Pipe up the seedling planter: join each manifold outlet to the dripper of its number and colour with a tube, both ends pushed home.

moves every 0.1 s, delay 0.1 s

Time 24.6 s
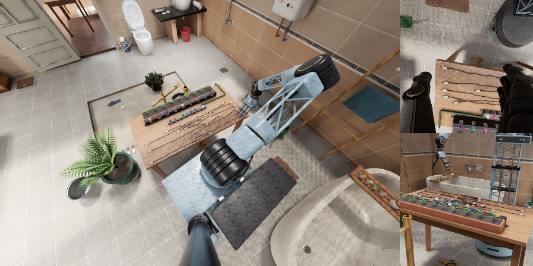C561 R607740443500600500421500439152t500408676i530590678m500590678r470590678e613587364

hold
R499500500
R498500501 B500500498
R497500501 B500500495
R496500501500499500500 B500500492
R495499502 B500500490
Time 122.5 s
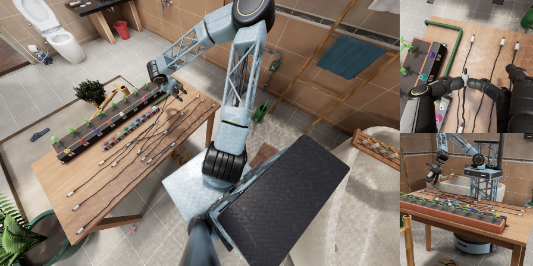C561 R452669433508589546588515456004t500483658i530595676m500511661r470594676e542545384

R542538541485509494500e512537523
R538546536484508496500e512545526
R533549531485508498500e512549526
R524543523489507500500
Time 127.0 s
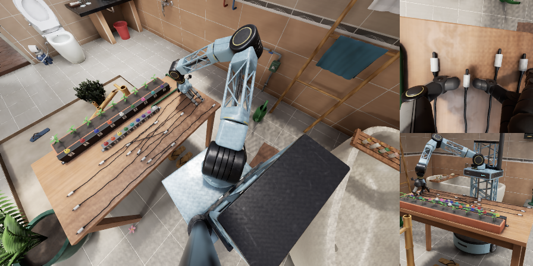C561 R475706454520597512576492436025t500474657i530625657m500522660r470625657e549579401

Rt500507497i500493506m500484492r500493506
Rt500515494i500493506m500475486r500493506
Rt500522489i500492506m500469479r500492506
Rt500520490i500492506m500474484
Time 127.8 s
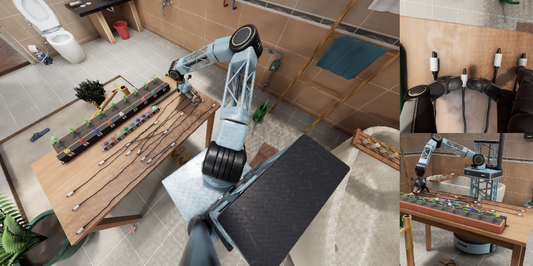C561 R475706454521597511576491436007t500480658i530608669m500510657r470617663e549579401

R499487499t500526483i500492505m500466474r500492505
R493478494t500526482i500491504m500465472r500492505e500488495
R485471486499501502500i500492504r500492505
R475464477497503505500r500492505
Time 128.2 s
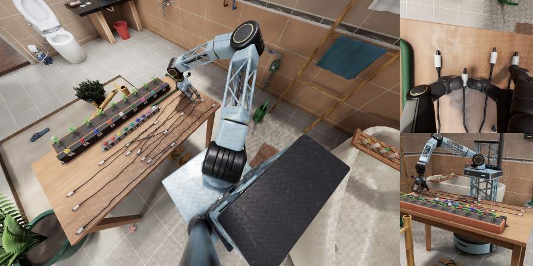C561 R473699452521597512576492436006t500482659i530598674m500511659r470608670e549576400

R467460471494504509500r500492505e505484491
R460465465492504512500e509492494
R457473462491505514500e509499497
R454482459491505515500e507506501
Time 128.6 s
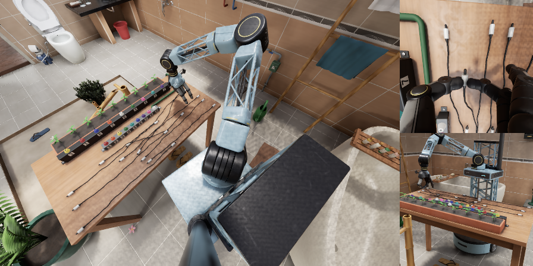C561 R459685439508600503573497432005t500482659i530595676m500511660r470599675e550569396

R452488458490505516500e507512504
R452494457489506516500e507518507
R452498457489506517500e507523508
R451501457489506518500m500464469e507529510
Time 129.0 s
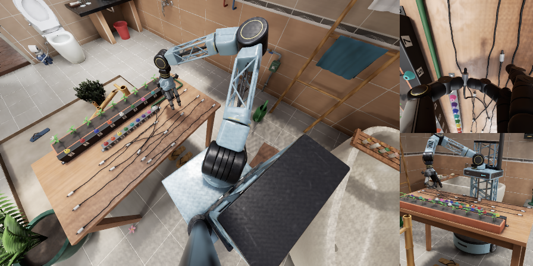C561 R438680422486599490568502426005t500482659i530595676m500511660r470599675e552572397

R452501457489506518500e508530510
R452501457489506519500e506533511
R451501456488506519500e504535511
R451502456488507519500e502536511
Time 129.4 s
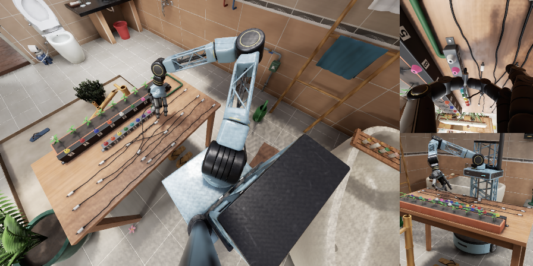C561 R418680404462590479560507420005t500482659i530595676m500511660r470599675e554583401

R451502457489507519500e498537511
R451502456489506519500
R451502456489506519500
R451502456489506519500
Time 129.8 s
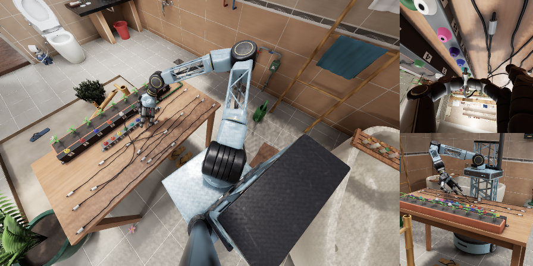C561 R397680385439573471550508414005t500482659i530595676m500511660r470599675e551595406

R452502456490506518500
R456502460491506516500
R460502464492505514500
R463502465492504513500
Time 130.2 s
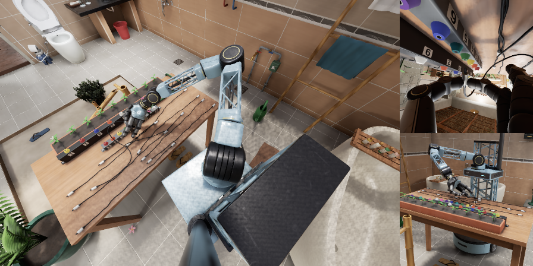C561 R378680369421553469541506409005t500482659i530595676m500511660r470599675e540602410

R463503465492504512500e445480500
R462503465493504512500e440485498
R459504463494504512500e439497498
R455507460493505512500e434512497
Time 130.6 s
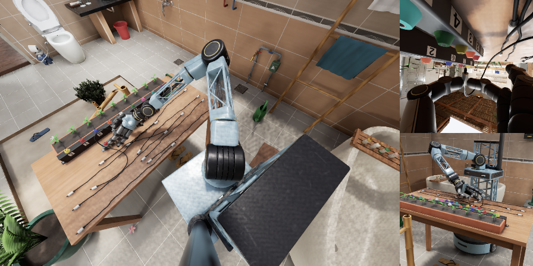C561 R362681354412536468535503406005t500482659i530595676m500511660r470599675e519596410

R459509464495504510500e441517496
R470511473497502506500e455516495
R485509486e476511497
R494504495500501501500e491505499
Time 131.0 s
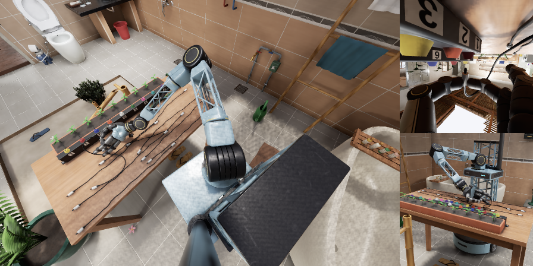C561 R347684341408524470531500405005t500482659i530595676m500511660r470599675e496602408

Re498501500
Rt500525483m500464468
hold
hold
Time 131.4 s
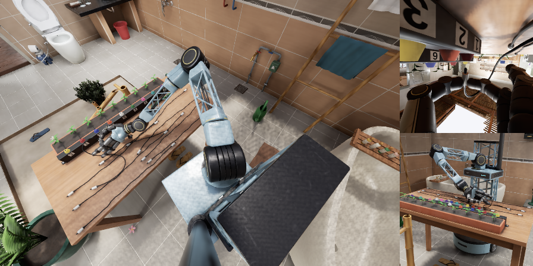C561 R346685341407524471530501405005t500483659i530595676m500511660r470599675e494603408

hold
hold
hold
hold
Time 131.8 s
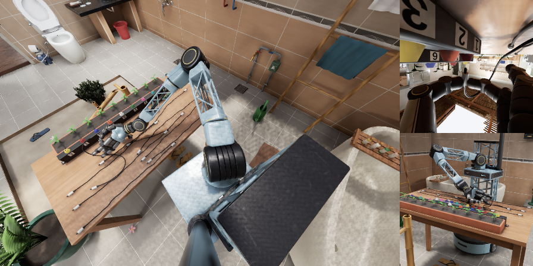C561 R346685341407524471530501405005t500483660i530595676m500511660r470599675e494603408

hold
hold
R497505498499500500500
R494509496
R495509497
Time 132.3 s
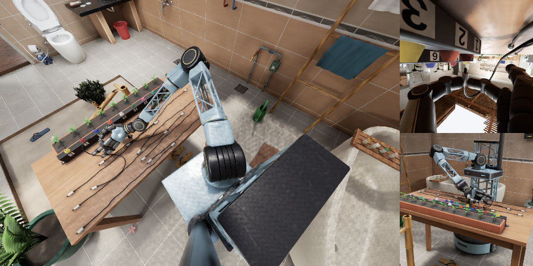C561 R346685341407523471530500405005t500483660i530595676m500511660r470599675e493604408

R498505500
R501503501
R500503500
R500503500
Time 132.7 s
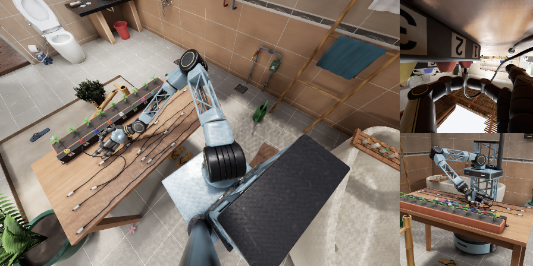C561 R345688340407523470530500405005t500483660i530595676m500511660r470599675e491607408

R500504500
hold
hold
hold
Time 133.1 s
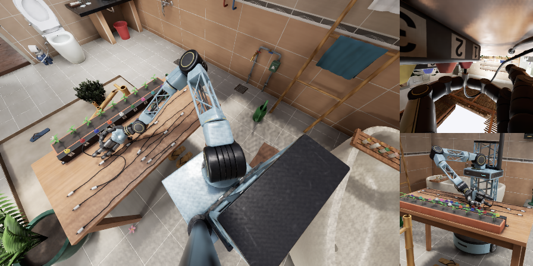C561 R344688340407523471530500405005t500483660i530595676m500511660r470599675e491607408

R500500500
R500497500
R500496500
hold
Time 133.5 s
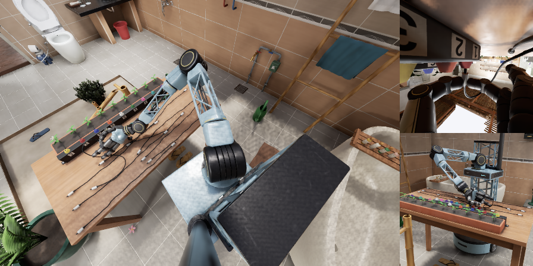C561 R345688340407524471530500405005t500483660i530595676m500511660r470599675e491606408

hold
hold
hold
R501500501
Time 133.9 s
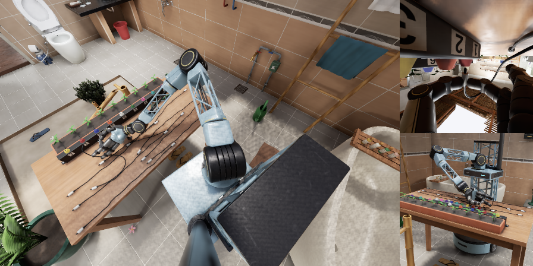C561 R345687340407523471530500405005t500483660i530595676m500511660r470599675e491606408

R502500501499500500500
R501501501
R500503501
R500504500
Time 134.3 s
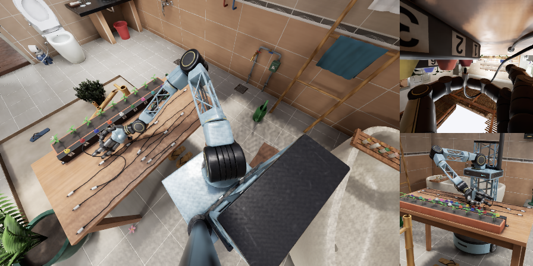C561 R345688340407523470530499405005t500483660i530595676m500511660r470599675e492606408

R501503500
R500502499
R500502500
hold
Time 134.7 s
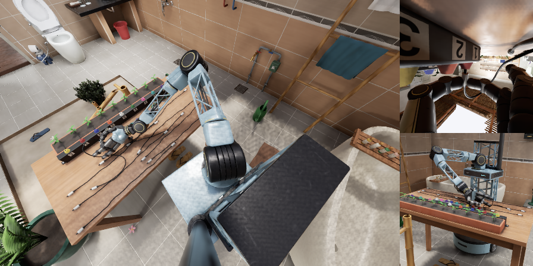C561 R345689340407523470530499405005t500483660i530595676m500511660r470599675e492608408

hold
hold
R500503500
R501505500
R502506500
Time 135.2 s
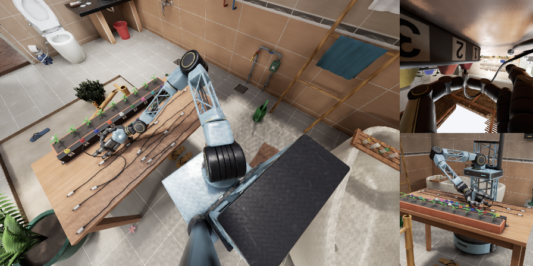C561 R345689340407523470530499405005t500483660i530595676m500511660r470599675e492608408

R502506500
R503506501500500500500
R504507501
hold
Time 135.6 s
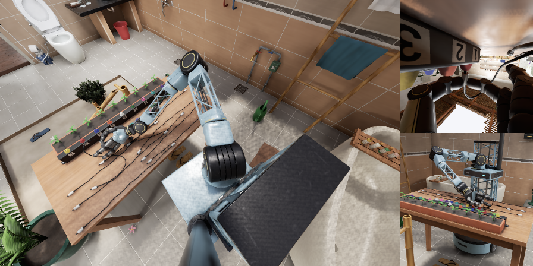C561 R345690340407522470530500405005t500483660i530595676m500511660r470599675e492609409

Rt500525480m500464470
hold
Rt500528479m500463470
hold
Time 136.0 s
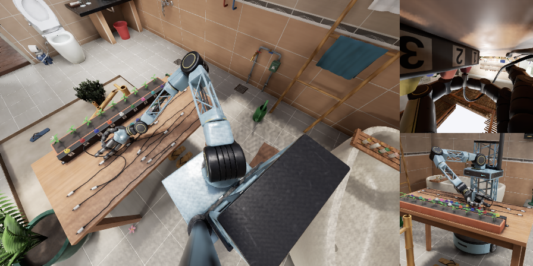C561 R346691340407523470530499405005t500482660i530595676m500510660r470599675e493609409

hold
hold
R500501500t500528479
R500500500t500520486i500509496m500473480r500508495
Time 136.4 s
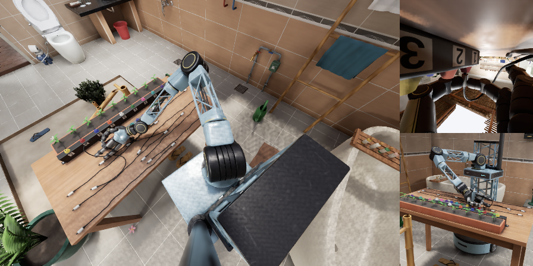C561 R346691340407523470530499405005t500482661i530595676m500510660r470599675e493609409

Rt500505495i500520489m500495494r500515491
R499499500t500495498i500519489m500509499r500523484
R498496500t500494498i500516489m500512499r500519486
R498491499t500493499i500512490m500512501
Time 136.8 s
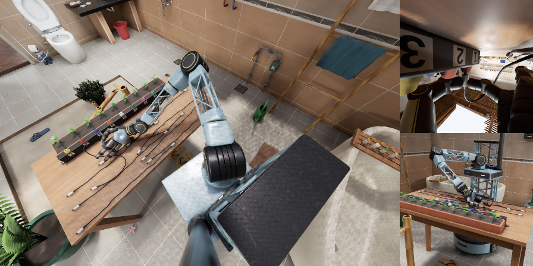C561 R346691340407523470530499405009t500481659i530613667m500513659r470616664e493609409

R496490500t500496499i500510491m500506501r500506495
R495492501t500499499i500507494m500501501e499495499
R496495501501500500500e500499500
Rm500499500
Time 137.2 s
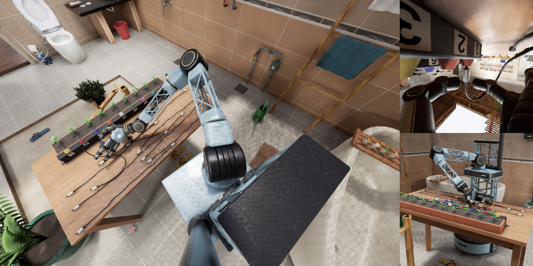C561 R344687341407523470530499405022t500476658i530624657m500522660r470625657e492606408

hold
hold
R500501500t500502500m500498500
Rt500505500m500495500
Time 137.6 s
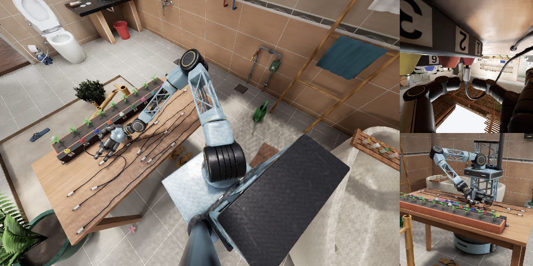C561 R344687341407523471530500405021t500477658i530625657m500521660r470625657e492606408

R499501500
Rt500504500m500495500
Rt500503500m500495500
Rt500503500m500495500
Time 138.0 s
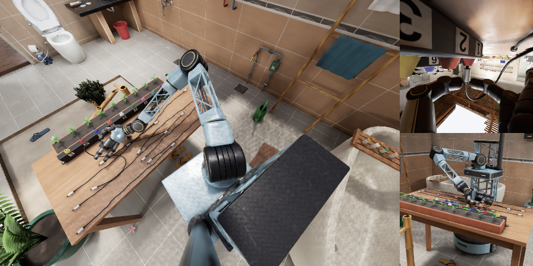C561 R344687341407523471530500405011t500481658i530625657m500516660r470625657e492607408

Rt500503500m500495500
R501500500t500501500m500501500
R502500500t500506496i500497503m500489493r500498502
R504501500t500512492i500493506m500479486r500494505
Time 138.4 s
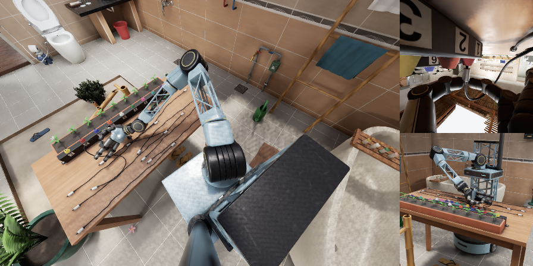C561 R344687341407523471530500405008t500483658i530625657m500514661r470625657e492607408

R503503500t500517488i500493506m500472480r500491508
R502507500t500518489i500492506m500472480r500492507
R501510500t500520487i500492506m500469477r500492506
R501512500t500522485i500492506m500466473r500492506
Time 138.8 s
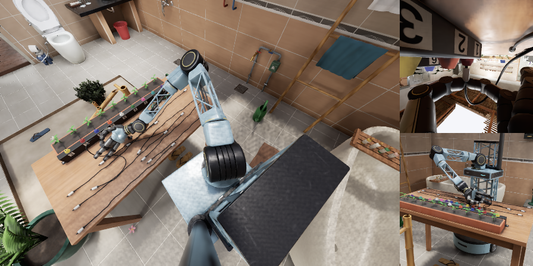C561 R345688341407523471530500405002t500485656i530617664m500510659r470617664e492607408

R501514500t500522485i500492505r500494504
R501517500t500523485i500492505m500465472r500498501
R502516500i500492505m500465471
R502518500i500492505r500502499
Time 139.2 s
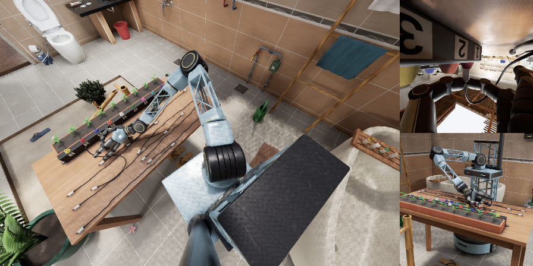C561 R344689341407522471530501405001t500486657i530607670m500510659r470605672e491609409

R502513500i500492505
R502508500
R502507500
hold
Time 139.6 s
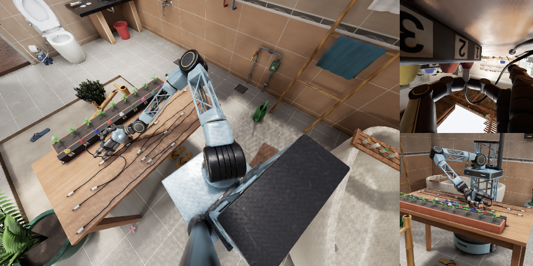C561 R345689341407523471530501405001t500486657i530599675m500510660r470606671e491607408

hold
R501504500t500523484i500501499m500464470
R500500500
R500498500
R500497500t500523484i500498500
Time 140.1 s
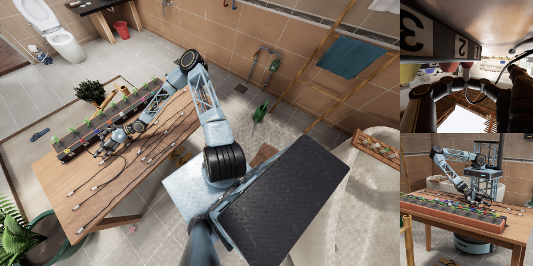C561 R345688341407524471530500405000t500486657i530599675m500510660r470607671e491606408

hold
Ri500497501
hold
hold
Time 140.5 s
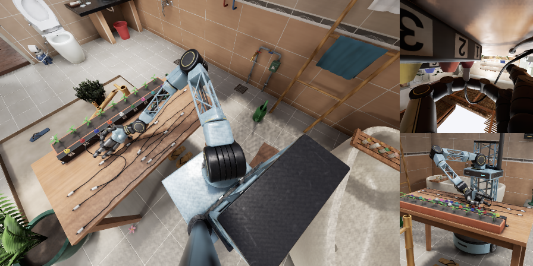C561 R345688341407523471530500405000t500486657i530596675m500510660r470607671e492607408

Rt500520486i500502499m500468474r500503498
R501499500t500504495i500513493m500488489r500505496
R501498500t500485500i500525485m500515499r500513490
R501497500t500477502i500521487m500525500
R502496500t500474503i500516489m500528501
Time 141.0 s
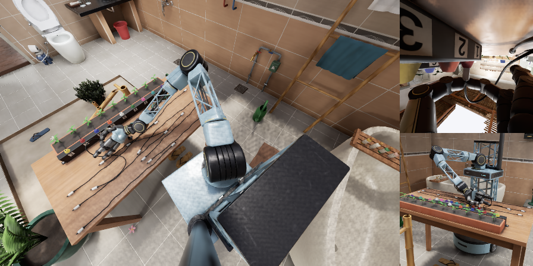C561 R345688341407523471530500405003t500484656i530607670m500511658r470609670e492607408

R505495501t500484503i500509493m500517502r500508494
R515489505501500500500t500493501m500506500e515486501
R526481508504500499500t500499500r500505496e527476501
R534473507508499498500m500499500r500506495e534462498
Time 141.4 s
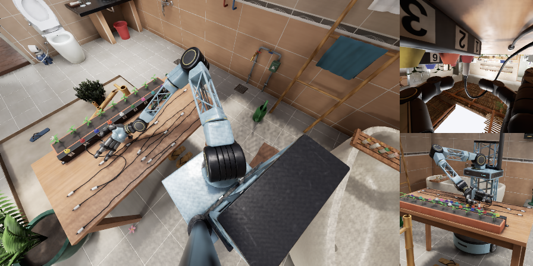C561 R348685341407523471530501405050t500462659i530624658m500536660r470619662e495603408

R536466505510497498500t500501499i500502498e534448492
R529462496513494497500e526440486
R516459483516491495500e513440480
R503460469517488492500e498440475
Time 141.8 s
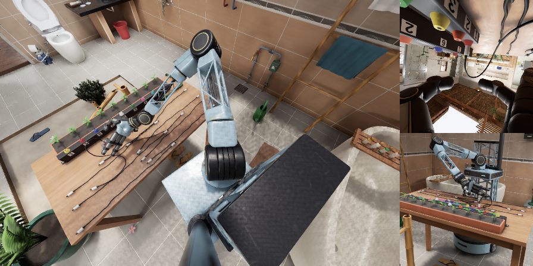C561 R361672343409530471534513407049t500463658i530623659m500535660r470623659e507583405

R493468453512485488500
R487477443506486484500
R484487438502488481500i500503497
R485492437500491480500
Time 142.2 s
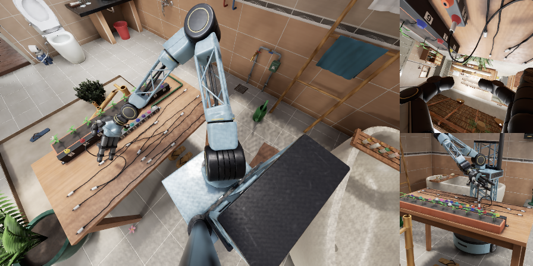C561 R360659326422549462553521418048t500463658i530623659m500535660r470623658e500559393

R486497442499495480500
R487501447500498480500e452477462
R488506452501500481500e454486465
R489513457502502481500e453492465
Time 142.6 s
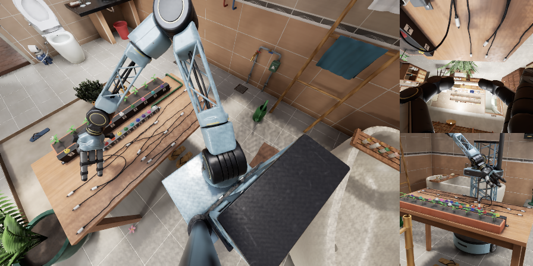C561 R355658301442568455564504423048t500463658i530622659m500535660r470623658e480546377

R489518458502503482500e452498467
R491524465504505483500e454502469
R493531472506507484500e454506469
R494536476507508484500e454513472
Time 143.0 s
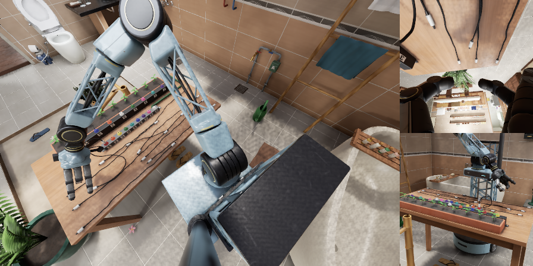C561 R351665284460582460560490420048t500463658i530622659m500535660r470623658e460545364

R494544480509510484500e452521473
R496552486512512484500e449530474
R497549490511510487500e457525473
R498538495508507492500
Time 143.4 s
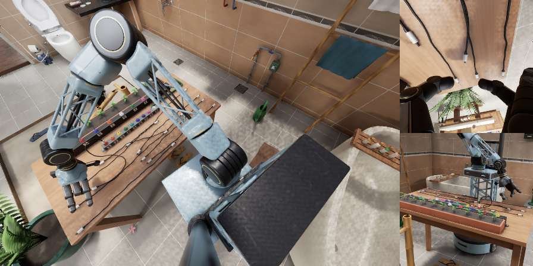C561 R349684276476594475546488412048t500463658i530622659m500535660r470623658e440554353

R500521499
R501508500502501499500
hold
R501499500500500500500
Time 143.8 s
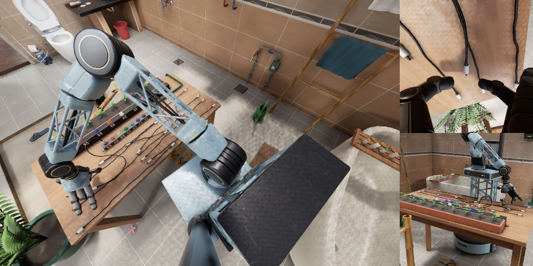C561 R348695275482597483539491408048t500463658i530622659m500535660r470623658e432558346

R501500500i500502498m500499500
R501504500500499500500t500504500m500496500
R503510499500497500500t500507500m500492500
R504515500500496500500t500510500i500503497m500490500
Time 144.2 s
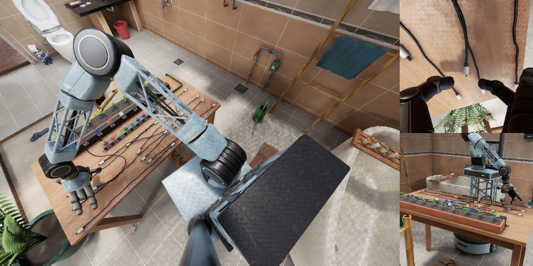C561 R349695275482597483539492408047t500463658i530622660m500534660r470623658e431558346

R505517501500496500500t500507500m500495500
R504516500499497500500m500495500
R502515500t500503500m500497500
R499510502
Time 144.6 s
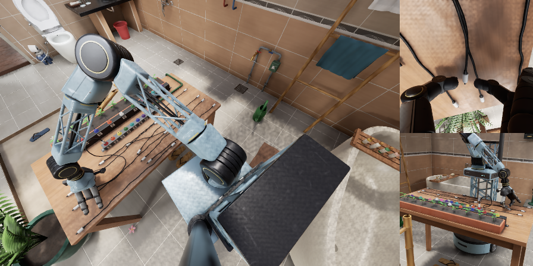C561 R350702275484597482544491411030t500472658i530621660m500526660r470623658e429562347

R498504504t500503500
R498501505t500501499i500503497m500496499r500501499
R498500506t500499500i500504496m500500501
R498500504t500499500m500500501
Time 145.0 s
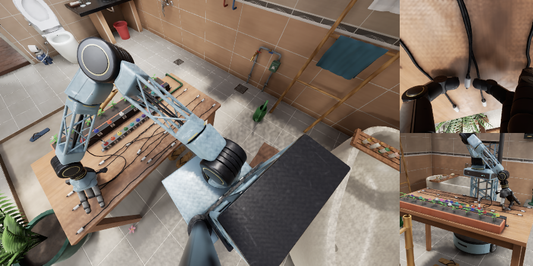C561 R350705276483597482545491411025t500474658i530621661m500522660r470623658e429564348

Rt500501500i500503497r500502498
R501500499
R502501496r500503497
R502503496i500503497
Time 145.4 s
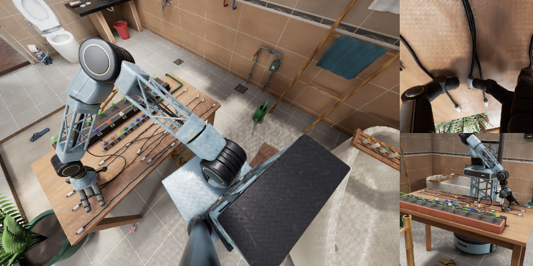C561 R349705277483597482544491411025t500474658i530619662m500522660r470622659e429564348

R501505498i500503497
Ri500503497
R500502501i500507494
hold
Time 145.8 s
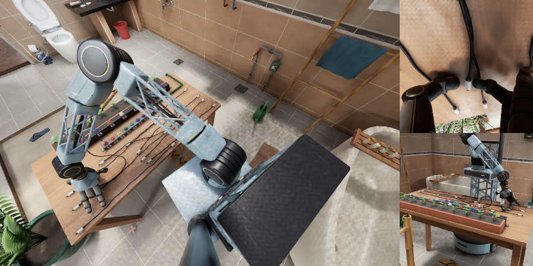C561 R350706276483597482545491411024t500475657i530617663m500522661r470622659e428565347

Rt500500501
hold
R501502500
R501504500
